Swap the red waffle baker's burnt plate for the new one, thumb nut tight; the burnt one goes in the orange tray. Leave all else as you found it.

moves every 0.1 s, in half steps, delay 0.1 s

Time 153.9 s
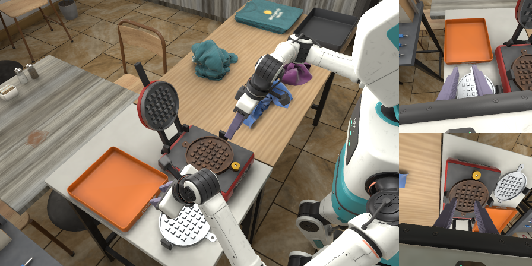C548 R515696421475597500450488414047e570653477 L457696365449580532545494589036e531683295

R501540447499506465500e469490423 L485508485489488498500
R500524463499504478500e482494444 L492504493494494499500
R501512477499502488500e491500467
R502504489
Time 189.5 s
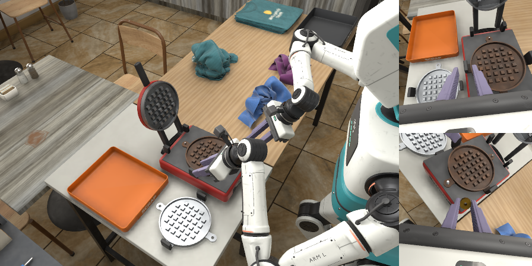C548 R531711426446584507481480596028e582656495 L487709400446577535554500584036e529695311

L475536518
L477532515
L484522510
L493512506
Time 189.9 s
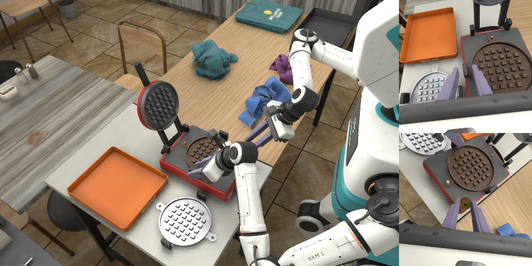C548 R531711426446584507481480596028e582656495 L482716403446577535554500584036e530697313

hold
hold
L500498500500500500464
hold
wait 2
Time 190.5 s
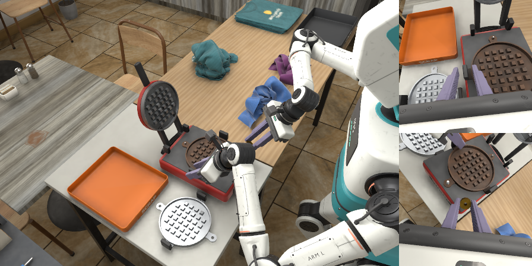C548 R531711426446584507481480596028e582656495 L482717404446577535554500584036e530697313

hold
hold
hold
hold
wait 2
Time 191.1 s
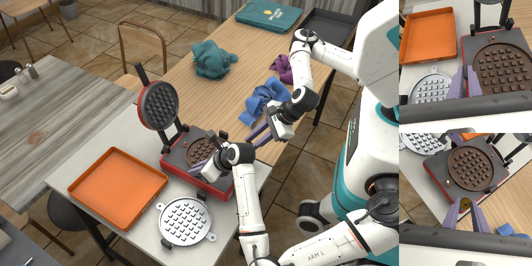C548 R531711426446584507481480596028e582656495 L482717404446577535554500584012e530697313

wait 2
L500492500
L500482500
L498472500
L500468500
L500466500
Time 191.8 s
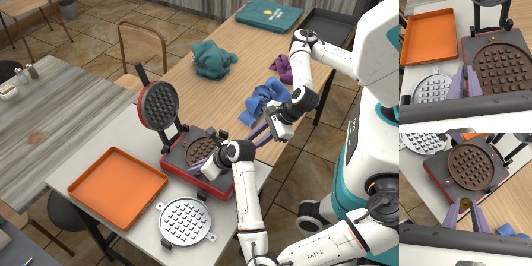C548 R531711426446584507481480596028e582656495 L482714404446577534555502584012e529695315

L500468498
L494470491506500499500
L490474484
L488482480
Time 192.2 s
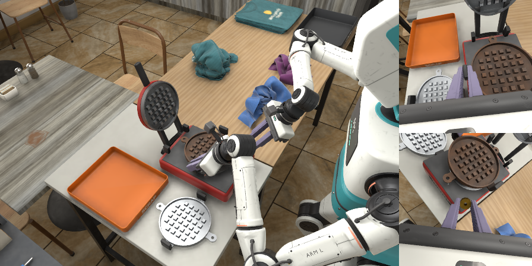C548 R531711426446584506481480596028e582656495 L481707402446577535554500584012e528692314

L490488482
L494492489
hold
hold
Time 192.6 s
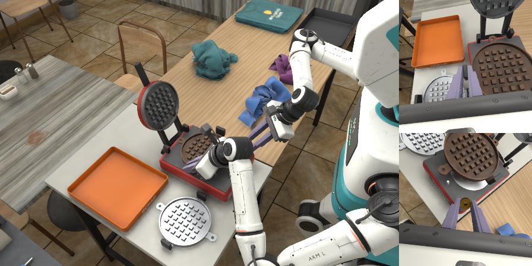C548 R531711426446584507481480596028e582656495 L479706399446577535554500584012e528691312

hold
hold
hold
L502498502
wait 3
L496496491
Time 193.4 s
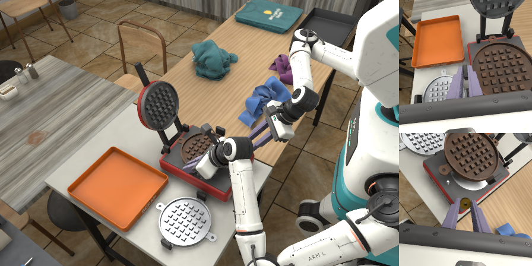C548 R531711426446584507481480596028e582656495 L479706399446577535554500584012e528691312

L485496479
L471498459
L457498444504498499500
L444498436504494499500
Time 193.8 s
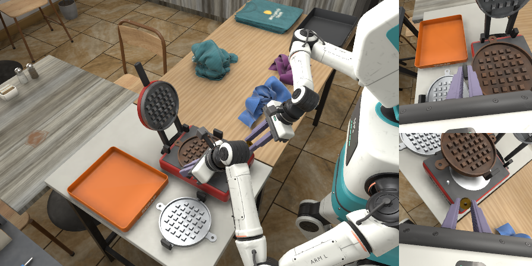C548 R531711426446584506480480596028e582656495 L474706393446577535555500584012e530690305

L431502435502488500500
L422508441502482500500
L418512450502476500500
L419516464504470499500
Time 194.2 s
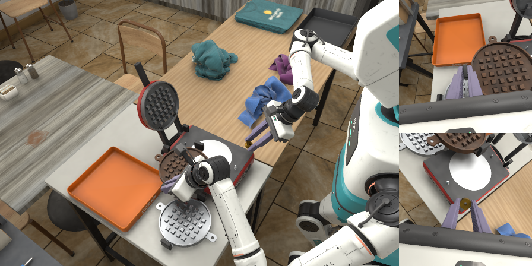C548 R531711426446584507481480596028e582656495 L458708379443577529545500589012e530689302

L422518480504468499500
L429518492502468500500
L437518501504468499500
L440520506504466501500
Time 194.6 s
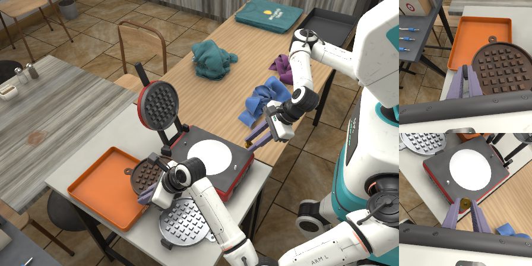C548 R531711426446584507481480596028e582656495 L440713374438577514521500598012e526688313

L442520508504466501500e483486567
L445518510504470501500e480468561
L451514508504474501500e482460551
L464508505504480501500e486468542
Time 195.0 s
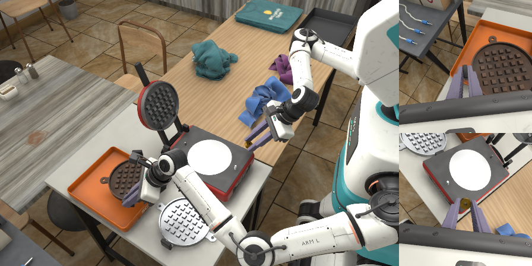C548 R531711426446584507481480596028e582656495 L427718375437578498496500600012e522682328

L478502505504488501500e493480526
L491496504e494488511
Le498496498
hold
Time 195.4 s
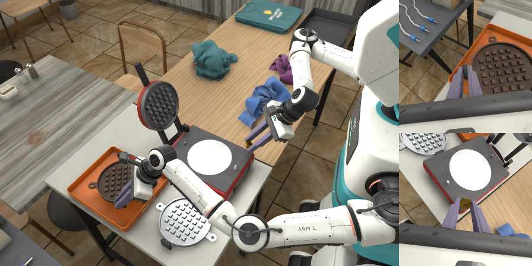C548 R531711426446584507480480596028e582655495 L423719376437578493488499599012e521679332

hold
L500508502503500504500
L502520502e498504492
Re500508500 L502536500e498506492
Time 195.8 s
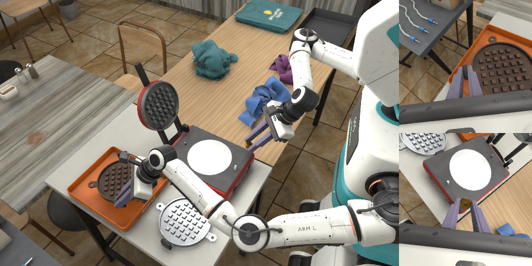C548 R531711426446584507481480596028e582655495 L423721376437577493488499599012e521680331

L502544502e501512494
L504544501
L502532500
L502522500
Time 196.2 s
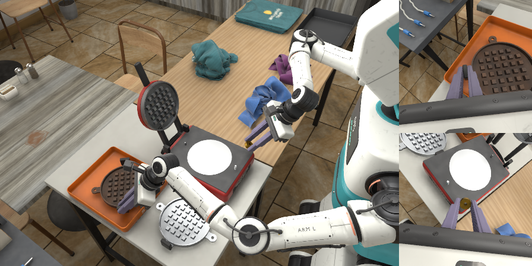C548 R531711426446584507481480596028e582656495 L423732376436577493488499599012e522682330

L500512502
L500504502
L500502502500500500510
hold
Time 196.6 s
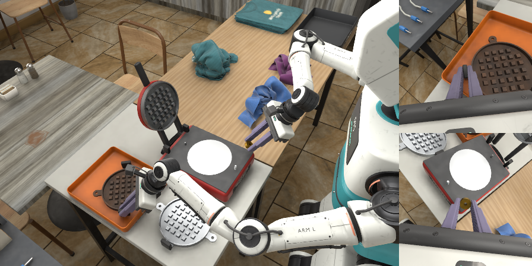C548 R531711426446584507481480596028e582656495 L423734376436577493488499599012e522683331

hold
hold
hold
hold
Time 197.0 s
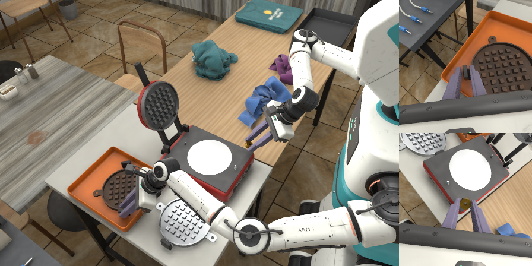C548 R531711426446584507481480596028e582656495 L423734376436577493488499599022e522683331

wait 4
L500500498
hold
hold
L500500500
hold
L502500500
L508492500
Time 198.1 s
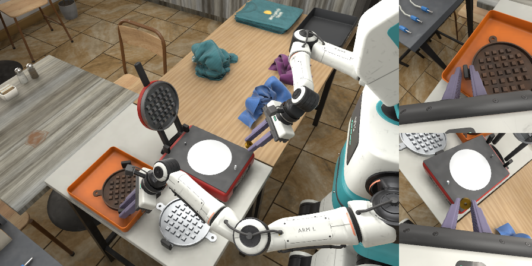C548 R531711426446584507481480596028e582656495 L423734376436577493488499599022e522683331

L516480501e498492480
L533462499500502500500
L548450496500504500500
L559462479500516498500
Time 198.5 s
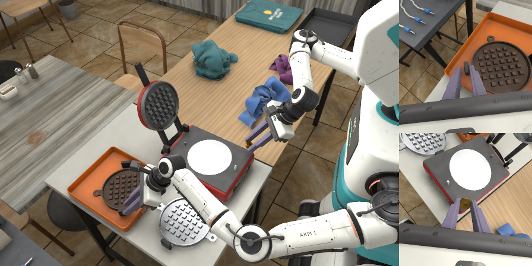C548 R531711426446584506480480596028e582656495 L431726376436577494490499599022e522682323

L563482460499528494515
L561496448499532494500
L558500447499534494500
L558502447499534494500
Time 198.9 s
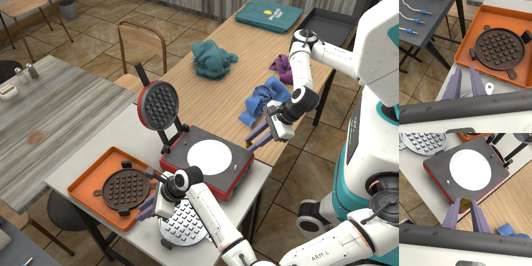C548 R531711426446584506480480596028e582656495 L444724365438578508513500599026e529682300

R500500500500502502500 L558502447499534494500
L559504449499536494500
R502500500500500500500 L559504449499536494500
L557502449499534496500
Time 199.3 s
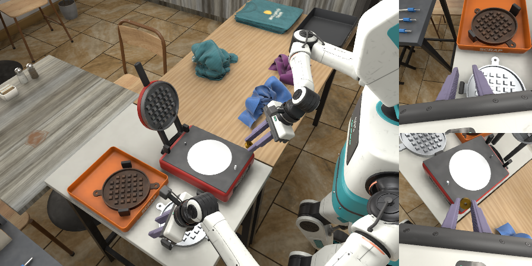C548 R531711426446584507481480596028e582657495 L457724354445581523538500592037e540677280

L552502454499530496500
L538500465499522496500
L522500479500514498500
L510502490500506498500
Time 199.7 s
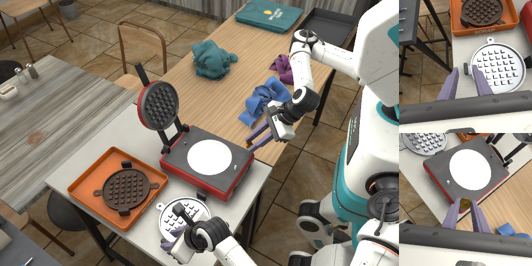C548 R531711426446584507481480596028e582657495 L466724346451581531554500584037e550672270

hold
hold
hold
L495510503
L488522509
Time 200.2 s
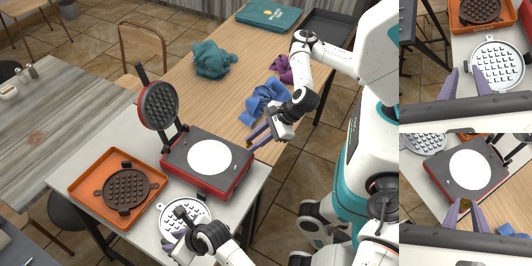C548 R531711426446584507481480596028e582657495 L466725346452582531554500584037e550672270

L482534514
L479540515
L480534512
L486524509
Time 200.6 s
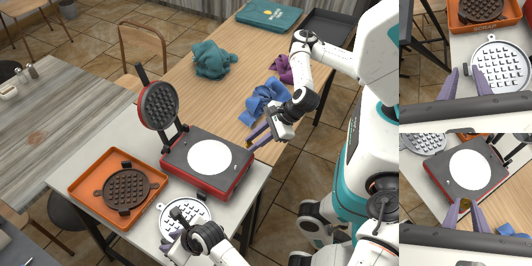C548 R531711426446584507481480596028e582657495 L462733349452582531554500584037e546676274

L493514506
hold
hold
L500498500500500500463
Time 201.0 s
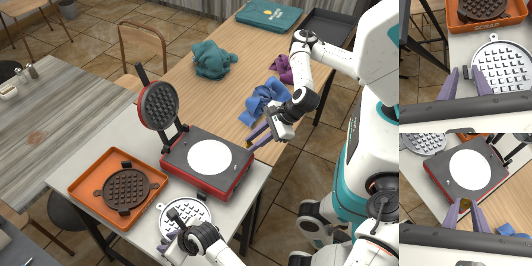C548 R531711426446584507481480596028e582657495 L461735350452582531554500584037e545677275

hold
hold
L500500500
hold
hold
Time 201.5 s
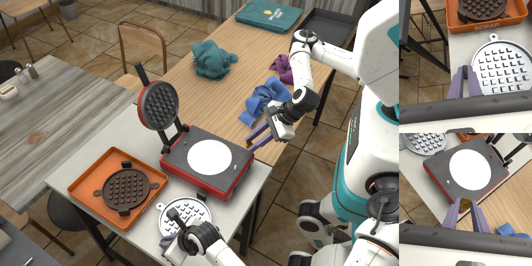C548 R531711426446584507481480596028e582657495 L460735350452582531554500584012e545677275

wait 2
L500490500
L500474500
L500448500
L500426502
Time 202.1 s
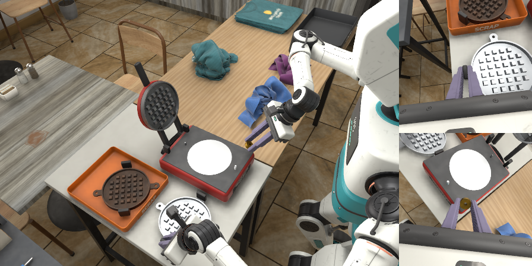C548 R531711426446584507481480596028e582657495 L461730349452582530554501584012e545676275

L500408502
L501406506e490472502
L509422523
L516446539
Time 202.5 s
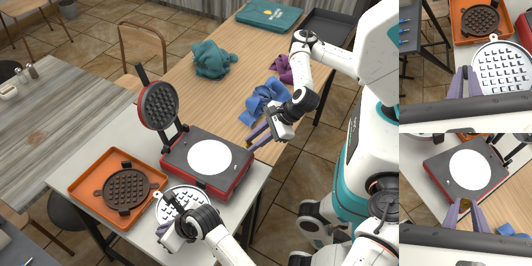C548 R531711426446584507481480596028e582657495 L461711351452582530554501584012e543671276

L515470540
L510486529
hold
L503498504
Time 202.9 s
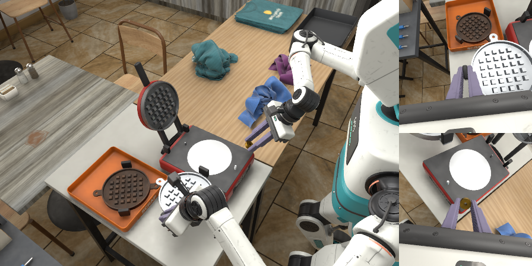C548 R531711426446584507481480596028e582657495 L464708358451582530554501584012e540671279

hold
L500496500506500499500
L500496500
hold
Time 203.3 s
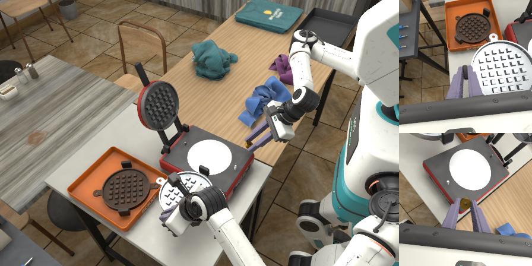C548 R531711426446584507481480596028e582657495 L463708358452582531554500584012e540671279

hold
hold
L502496502
L503496504
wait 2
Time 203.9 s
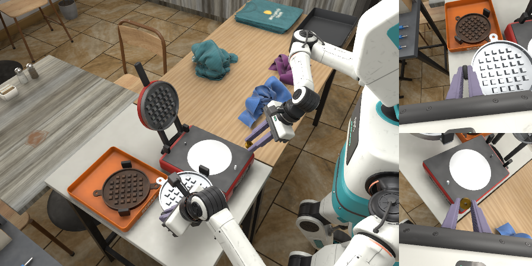C548 R531711426446584507481480596028e582657495 L464708358452582531554500584012e540671279

hold
L504498511504500497500
L512498526
L521498551
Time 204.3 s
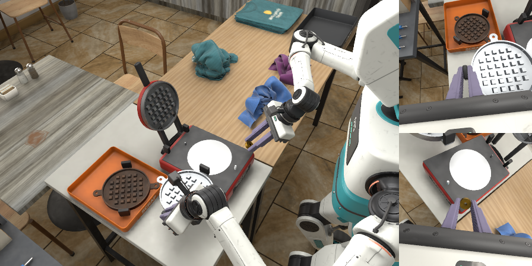C548 R531711426446584507481480596028e582657495 L465708362452582531554500584012e539672280

L529496571
L535496587
L536498593504502497500
L539498596
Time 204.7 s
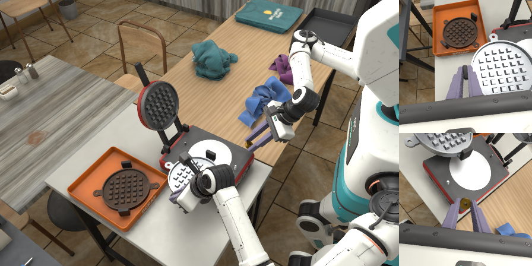C548 R531711426446584507481480596028e582657495 L472708379452582531554500584012e531675291

L538498594
L537498590
L533496581505502497500
L525502560
